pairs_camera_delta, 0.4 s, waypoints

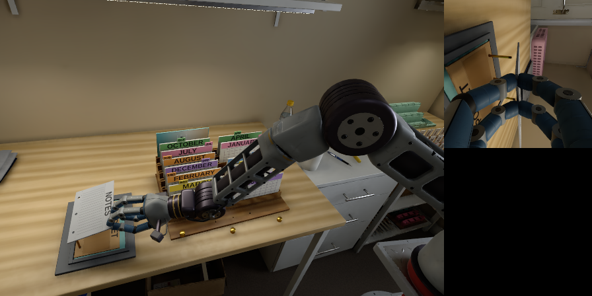R -277 181 650, -98 19 4, -17 -75 -63, 0, tips 18 -7 145, 18 5 145, -18 5 144, -18 -4 144. Base. Camera 1458, 10 -81 -58

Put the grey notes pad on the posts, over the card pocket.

position x=-1 y=+6 z=+5 thumb thumb_x=+0 thumb_y=+28 thumb_z=-18 index index_x=+0 index_y=-38 index_z=-29 middle middle_x=+0 middle_y=-36 middle_z=-27 ring ring_x=+0 ring_y=+36 ring_z=-28 | base forward=+0 left=+0 turn_left=+0.0
